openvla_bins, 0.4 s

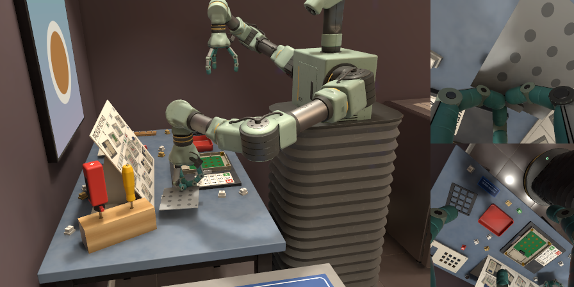R 19 -322 1581, 4 94 35, 33 32 -89, 123, tips 0 -69 147, 60 34 147, -60 35 147. L -91 138 1159, 4 93 36, -47 33 -82, 4, tips 0 13 133, 4 -2 129, -9 -9 132. Base. Camera 1446, -4 -94 -35

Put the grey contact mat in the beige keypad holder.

128 128 128 128 128 128 171 128 134 129 118 122 128 138 122 128 157 104 184 131 204 161 0 128 127 127 129 127 129 128 129 127 128 128 128
